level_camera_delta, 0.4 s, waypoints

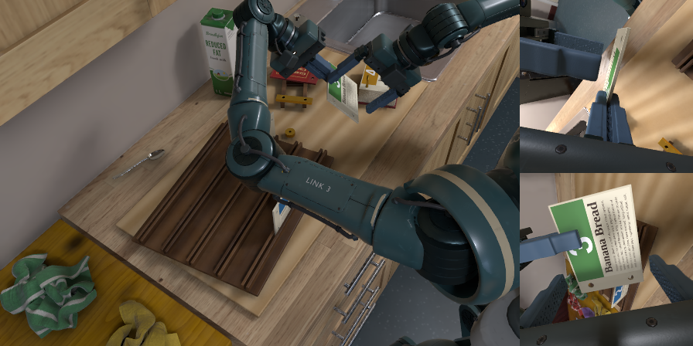R 130 665 764, -70 71 6, 70 71 -6, 101. L 90 661 812, 70 71 -6, -71 70 7, 2. Base. Camera 878, -6 76 65, 100 8 0

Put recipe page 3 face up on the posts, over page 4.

R488513500500500501500 L500500500500500500498 B500500500
